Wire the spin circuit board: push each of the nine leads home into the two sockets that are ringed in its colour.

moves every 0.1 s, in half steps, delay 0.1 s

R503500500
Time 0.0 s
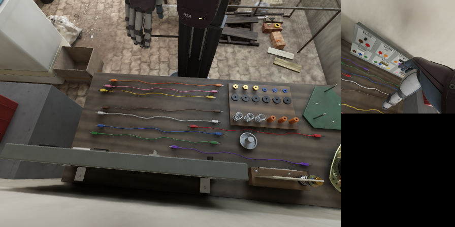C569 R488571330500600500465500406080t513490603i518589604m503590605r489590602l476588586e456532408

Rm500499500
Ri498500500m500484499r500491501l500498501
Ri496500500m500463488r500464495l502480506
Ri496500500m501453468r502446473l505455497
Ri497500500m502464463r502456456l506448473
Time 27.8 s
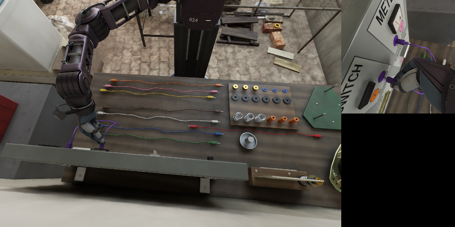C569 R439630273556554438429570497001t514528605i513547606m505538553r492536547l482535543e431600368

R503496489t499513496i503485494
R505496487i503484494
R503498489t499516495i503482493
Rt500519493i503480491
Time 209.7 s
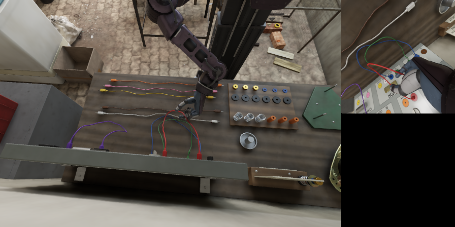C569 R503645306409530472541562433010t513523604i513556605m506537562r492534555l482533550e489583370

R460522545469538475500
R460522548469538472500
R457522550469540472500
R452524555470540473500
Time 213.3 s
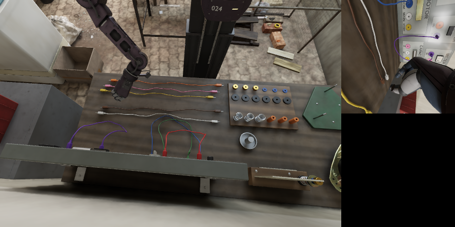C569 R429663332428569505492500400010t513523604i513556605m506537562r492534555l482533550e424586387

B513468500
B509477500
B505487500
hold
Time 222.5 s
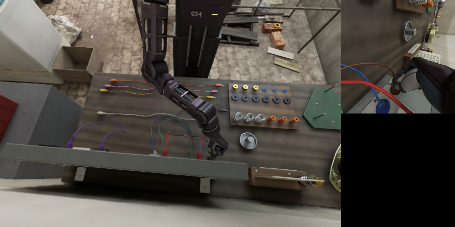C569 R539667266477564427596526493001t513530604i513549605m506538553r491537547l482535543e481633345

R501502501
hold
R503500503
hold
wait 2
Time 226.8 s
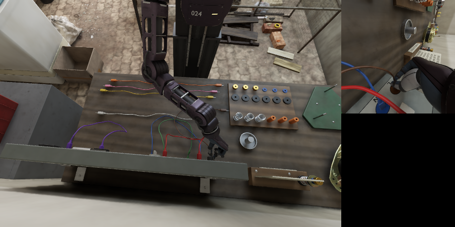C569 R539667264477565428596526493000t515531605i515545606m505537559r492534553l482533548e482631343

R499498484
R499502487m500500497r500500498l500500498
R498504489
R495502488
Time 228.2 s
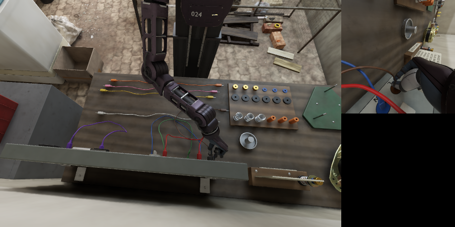C569 R539668264477565427596526493000t512532604i515546606m505537554r492535549l482534544e481632344

R505490514t500492500i498509499m500499507r500499506l501498504
R507482523500498500500t500491500i498510499m500500506r500500504l500499504
R512472543501488499500m500500502r500500503l500500503
R517468566503474497500t500497500i499504500m500500502r500500502
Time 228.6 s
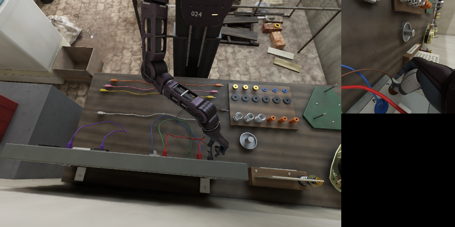C569 R541664270480565427597525496009t512524605i513555605m505537561r492534554l482533549e479633346

R518476579505460493500i500501500
R516488580506450492500
R514496571506448492500
R513502561506448492500
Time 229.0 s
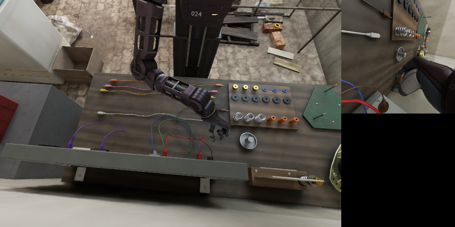C569 R545661286508568427594520529010t512523604i513556605m505536563r492534555l482533550e467631348

R510506553506446492500e464480493
R509506549506446492500
R511506547508446490500
R511506544508446490500
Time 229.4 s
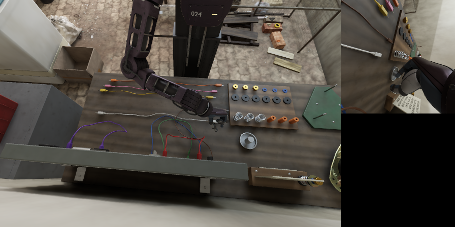C569 R547662297538569439577513563010t512523604i513556605m505536563r492534555l482533550e461627346

R511506544506448492500
R511504547506448492500
R513506553506448492500
R516508556506448492500
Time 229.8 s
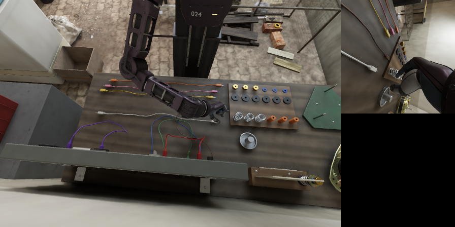C569 R550663308562568462547506588010t512523604i513556605m505536563r492534555l482533550e462626344

R520518563506450492500
R521528565505454493500e529506496
R519540550504464496500e529502493
R514546530503476497500e529502493
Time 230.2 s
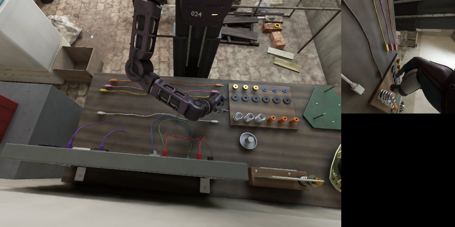C569 R554669321575565487516501599010t512523604i513556605m505536563r492534555l482533550e469628343

R508538512
R506526503
hold
hold
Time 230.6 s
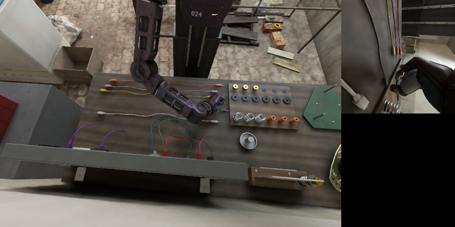C569 R555675323575565491512500599010t512523604i513556605m505536563r492534555l482533550e472629343

hold
R507512499
R513524499499498499500e517500495
R513530499e517498492
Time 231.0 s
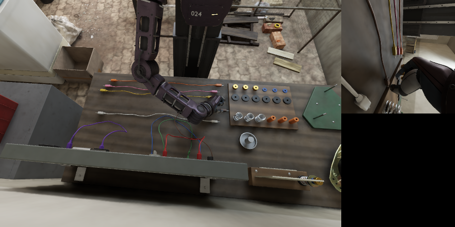C569 R557677323576565491511500599010t512523604i513556605m505536563r492534555l482533550e474629342

R509530498499500499500t500505500i500496500e516502496
R504524499e513504502
R501516501t500505500i500496500
R503506503500500500500t500505500i500495500
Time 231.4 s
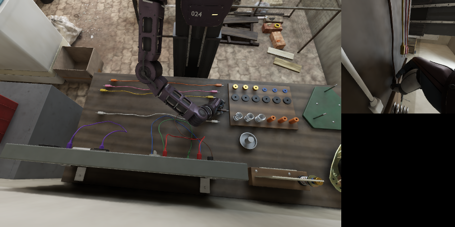C569 R557682322577564491511500599005t512527605i513553605m505536563r492534555l482533550e476629342

Rt501505500
Rt501505500i501495500
Rt501503499i501497499
R503498500t501507497i501492497m500500498r500500499l500500499
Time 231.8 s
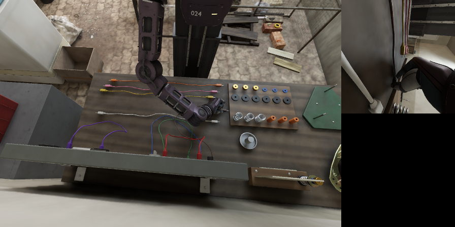C569 R557682323577563491511500599001t512530605i513551606m505536563r492534555l482533550e476629342

R503490500t501509496i502490496m500500497r500500497l501500498
R501472499t500507497i501492497
R500458500t501505499i501495499m500500497l501500498
R501460501i500496499m500500497r500500498l500500498
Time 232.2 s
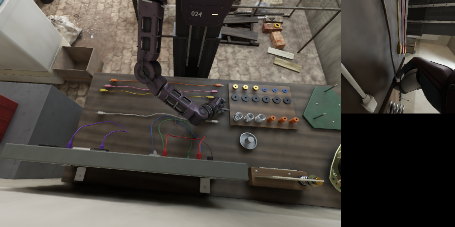C569 R557677322576564491511500599001t512529604i513549605m505537560r492534553l483533548e474628341

R501468501t501505499
R501484501r500501498l500501499
hold
hold
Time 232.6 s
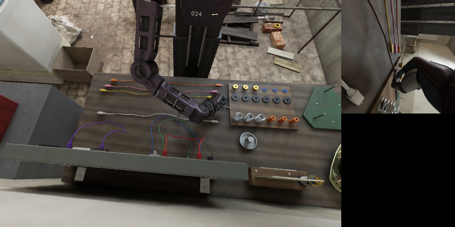C569 R557673322576564491511500599001t513529605i513550605m505537557r492535551l482534546e472627341

R503486500t500509497i501491497m500500499
R500470497500504500500t501512496i502489496m500500498r499501498l500500498
R492450485500514500500m500500497
R483436470500526500500i502489496e452474492
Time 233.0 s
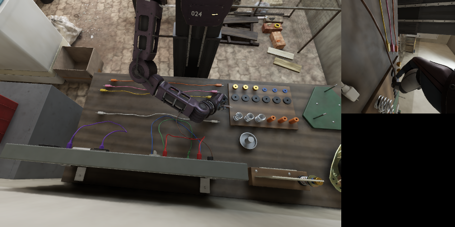C569 R557667321576564488516500599000t512530604i513549605m505537556r491535549l482534545e469625340

R474434456501540501500m500500498r500501498l500501499
R470438446503548500500t502514495i502487495m500501498l500501499
R470446446501552499500t502517494i503484494
R475456452500552500500t502512496i502489496
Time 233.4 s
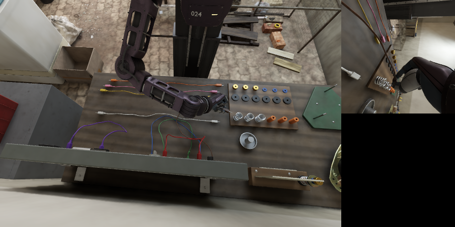C569 R550654309567565464547499588000t512530604i514549605m505538553r491536547l482535543e457620341

R479462457501554501500t501511496
R482466460501554501500
R482468462501554501500
R483466464501554501500t502511496
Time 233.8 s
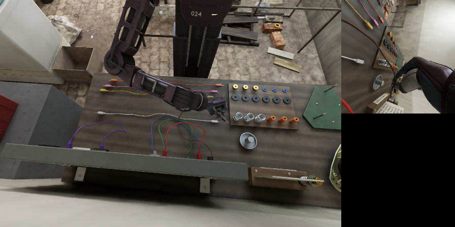C569 R545646299547566441578500563001t512530604i514549605m505538553r491536547l482535543e450616342

R483464461501554499500
R482462457500554500500
R478460449501554501500t502513496i501488496
R476458441501554501500t503515495i502485494
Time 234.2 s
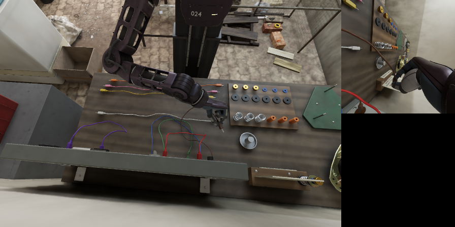C569 R539638289521566428596499528001t512530604i514549605m505538553r491536547l482535543e451618343

R476458430500550500500t503518493i502483493
R478464423500544500500t504520492i504480491
R485476427501532501500t504522491i505478490
R491488437501520501500t504524489i505476488
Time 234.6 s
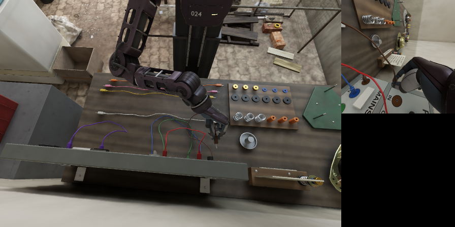C569 R534630274498567426600499497000t513531604i513549605m506538553r491536547l482535543e457617339

R496496457499510501500
R500498476t502517493i503483493l500500499
R502498490t502514495i502485494
R501498499500500500500t502510497i502489496r500500499
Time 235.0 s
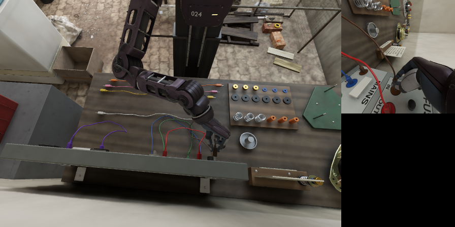C569 R533630267494567426600500492000t513531604i513549605m506538553r491536547l482535543e460616336

hold
Rt502511496
hold
hold
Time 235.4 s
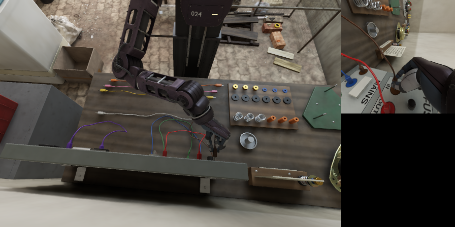C569 R533630267495567426600499492001t513530604i513549605m506538553r492536547l481535542e460616336

hold
hold
hold
R503500497497496500500
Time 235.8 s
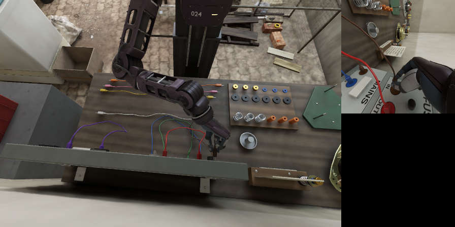C569 R533630267495567426600499492001t513530604i513549605m506538553r492536546l481535542e460616336

R502502493494494500500
R502502490496496501500
R502500490499498501500
R502498490
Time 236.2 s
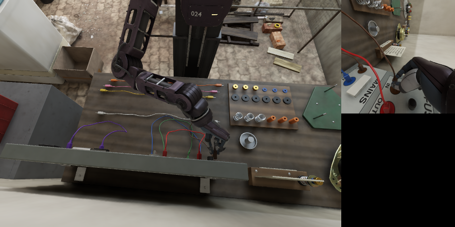C569 R533630265497565424600500495001t513530604i513549605m506538553r492536546l481535542e459615336

R500500489
R500500489
R500500489t501513496i502488496
R500500492t500515494i502485494
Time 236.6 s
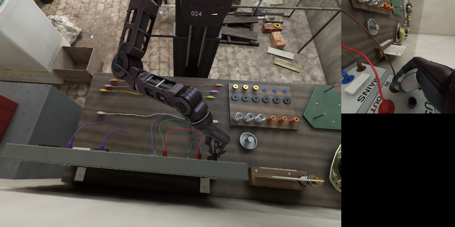C569 R532630263497565424600499496001t514530604i514549605m506538553r492536546l481535542e460614335

Rt501518493i503483493
Rt501520492i504480491
Rt501521491i504478490
Rt502523489i503476488
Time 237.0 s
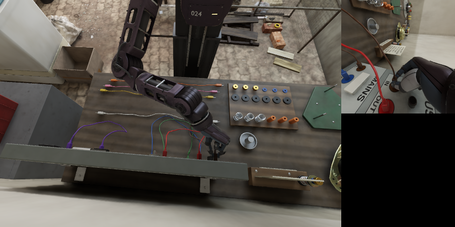C569 R532630262497565424600499496000t514531604i513549605m506538553r492536546l481535542e460614335

hold
hold
R503500500t501515494i503484493
R503500503t500504499i501496499
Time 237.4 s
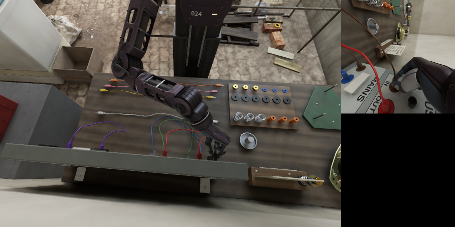C569 R532630262497565424600500496000t514531604i513549605m506538553r492536546l481535542e460614335

R504502507t500498500i500501500
R502502511501502501500t500497500i499503500
R503502521504506502500
R506502527506506500500
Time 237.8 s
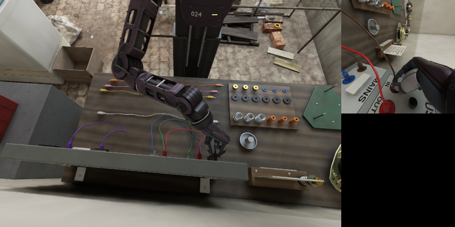C569 R532630264495566425600500494004t513528604i513552605m506538553r492536546l481535542e460615336

R503502519
R501500507500502500500t500499500m500500502r500500501l500500502
Rt499498500m500499506r500498505l500499503
Rm500499504r500499504l501498505
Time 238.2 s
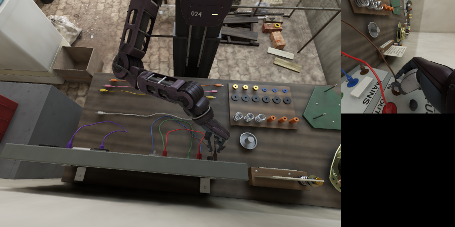C569 R532631267494567426600500492005t513527604i513553605m506537555r492536548l481535544e460616336

Rm500499506r500498506l501499503
Rm500500504l501498503
R504498502m500500504r500499504l501499502
R506498503r500500502
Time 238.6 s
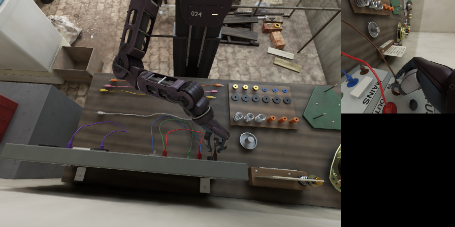C569 R533631267494567426600500492006t513526604i513553605m506536561r492533554l482532548e460616336

Rl500500501
Rr500500501
Rm500500501l500500501
hold
R503500500t500504500i501495500l500501501
hold
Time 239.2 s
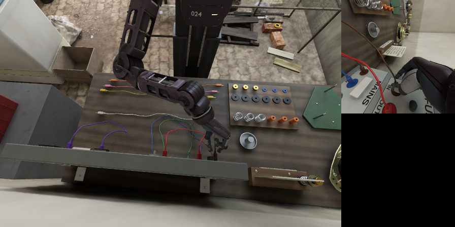C569 R533631267494567426600500492005t513526604i513552605m506536562r492533556l482532550e460616336

R503498500i501495500
Rt500503500i500495500
R503498500t500503500i500495500
Rt500503500i501495499
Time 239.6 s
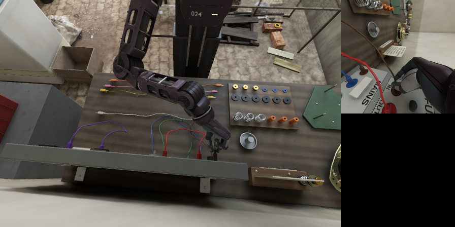C569 R533631267494567426600500492000t513530604i513546606m506536562r492533556l482533550e460616336

R502498496t499500500i501498499
R500498492t500505499i501493498m500500499r500500499l500500499
R499498487t500508498i501491497m500500497r500500497l500500498
R499498484l501500498
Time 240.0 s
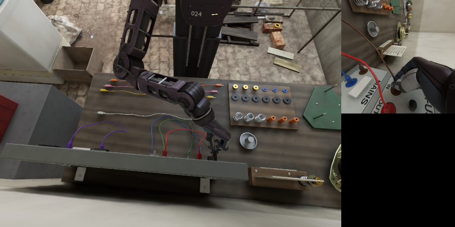C569 R533630265494567426600500492000t513530605i514545606m506536561r492534555l482533549e461616335

R499498484i501491497m500500497l501500498
R499498484t500509497m500500497r500500498l501500498
Rr500500498
R500504489
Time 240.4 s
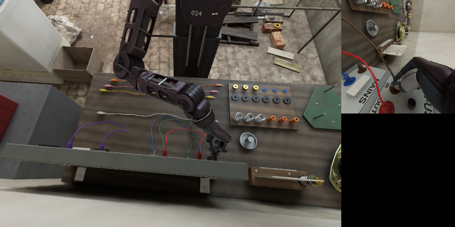C569 R533630264494567426600500492000t514530605i514544606m506536558r492533552l483533547e461615335

R498504489m500500497r500500498l500500498
R495504488
hold
R495504488
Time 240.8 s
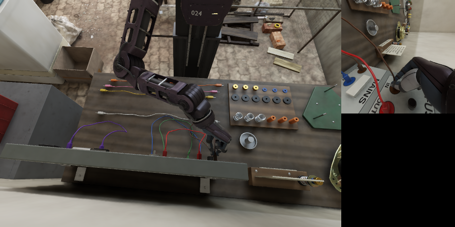C569 R533630264494567426600500492000t514530605i514545606m506537554r492534549l482534544e461615335

hold
Rm500501499r500501499l500501499
hold
R496504493
R499502501
R501502507i502490497r499501499
R502502509
R501502510t500507498i501492497m500500501r500501500
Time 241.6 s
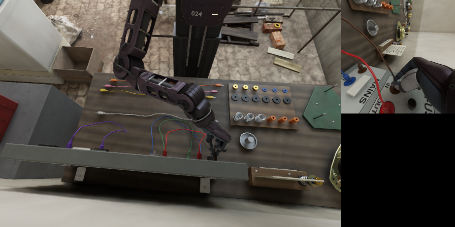C569 R533630265494567426600500492000t513531604i514545606m506537554r492535548l482534544e461615335

R502500509t500501499i500500499m500499504r500500503l500500502
R502494511t500495500i499508500m500499506r500499503l500499503
R502486520t501493500i499511500m500499507r500499506l500499505
R504482537505506493500t501493500i499511498
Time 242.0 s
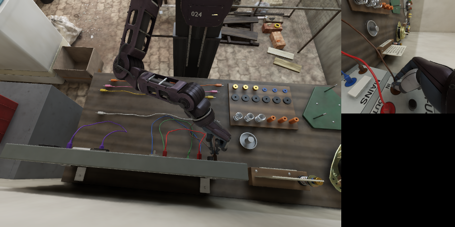C569 R533630266494567426600500492001t512528604i514547606m506536558r492534551l482534546e460616336

R507482558513516485500t500496500i499507499r500500504l501500503
R508496568521524475500
R507520564525530471500i500500501
R506538551528532469500
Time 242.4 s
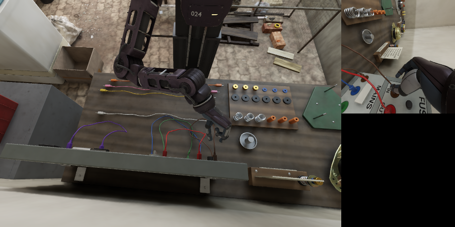C569 R534628278494575435597488478010t513523604i513556605m506536562r492534556l482533550e460623342

R505542538528534466500
R504538531527532467500
R503534527527532467500
R502534526528534469500
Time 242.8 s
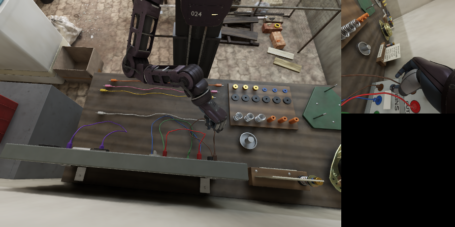C569 R534637287501588453583473452010t512523604i513555606m506536562r492534556l482533550e464633352

R503532524528534469500
R502532523527532467500
R502530523525532469500
R500530524528532469500
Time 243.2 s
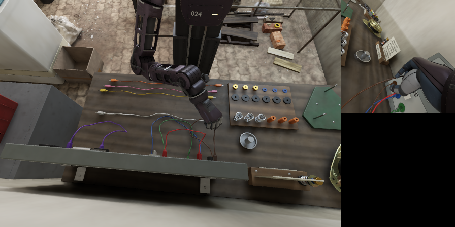C569 R535644292514594470561468427010t512523604i513555606m506536562r492534556l482533550e469641362

R502532523527532467500
R500534524527534467500
R500536527528534469500e518520552
R502540528528532469500e508514550
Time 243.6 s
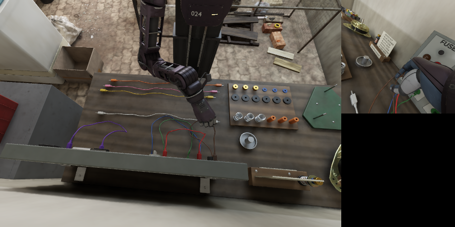C569 R535651298532593484533473409010t512523604i513555606m506536562r492534556l482533550e474646373

R503546530527532467500e509514554
R504552534527532467500e506512557
R507562534527532470500e505510558
R510566529522528474500e501506545
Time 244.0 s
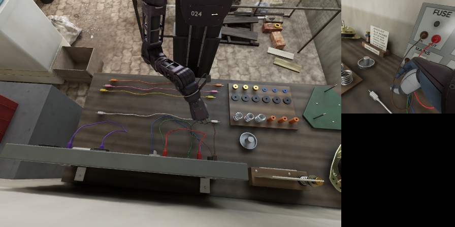C569 R536661305551586493505489401010t512523604i513555606m506536562r492534556l482533550e475649385

R515564519516520479500e506504533
R514552509510512488500e509502519
R513534502504506496500e504500504
R507520499
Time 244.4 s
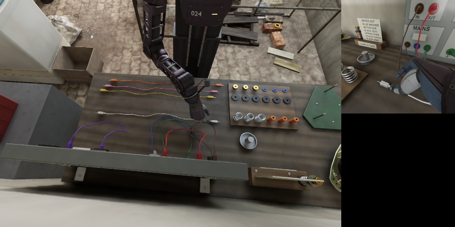C569 R539673309561579495491500400010t512523604i513555606m506536562r492534556l482533550e476649390

R504508499500500500500
hold
hold
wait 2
R500500500
